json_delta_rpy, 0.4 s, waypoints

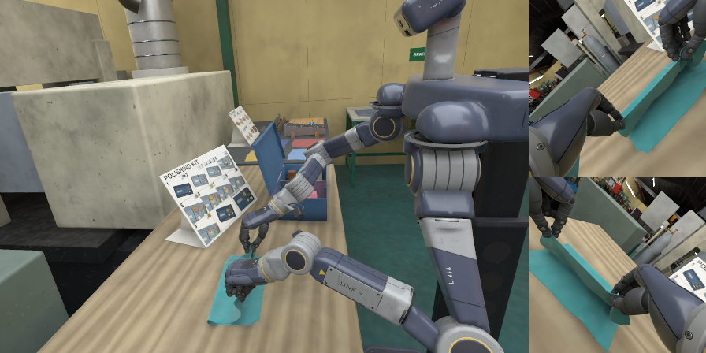R 510 13 79, 27 11 -96, 89 36 29, 0, tips 17 41 124, 21 57 126, 4 49 126, -12 47 122, -27 49 109. L 495 208 77, 28 -7 -96, -93 23 -29, 0, tips 14 -40 126, 17 -52 126, 6 -45 63, -10 -43 56, -22 -42 51. Base. Camera 299 776 603, 18 -92 -35, -98 -16 -8

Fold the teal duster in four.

{"right": {"position": {"x": -15.5, "y": -1.6, "z": -19.5}, "rotation": {"roll": 0.7, "pitch": -1.6, "yaw": 0.0}, "thumb": {"thumb_x": 0.1, "thumb_y": 18.3, "thumb_z": -7.5}, "index": {"index_x": -1.1, "index_y": -11.2, "index_z": -4.5}, "middle": {"middle_x": -0.3, "middle_y": -6.0, "middle_z": -3.1}, "ring": {"ring_x": 0.0, "ring_y": -0.1, "ring_z": 0.0}, "little": {"little_x": 0.1, "little_y": 0.0, "little_z": 0.0}}, "left": {"position": {"x": -15.3, "y": -2.0, "z": -19.5}, "rotation": {"roll": -0.6, "pitch": -1.6, "yaw": -0.1}, "thumb": {"thumb_x": 2.9, "thumb_y": -22.8, "thumb_z": -8.2}, "index": {"index_x": 2.9, "index_y": 20.3, "index_z": -8.5}, "middle": {"middle_x": 0.0, "middle_y": 0.0, "middle_z": -0.1}, "ring": {"ring_x": -0.4, "ring_y": 0.4, "ring_z": -0.2}, "little": {"little_x": 0.4, "little_y": 0.0, "little_z": -0.1}}, "base": {"forward": 0.0, "left": -0.1, "turn_left": 0.0}}
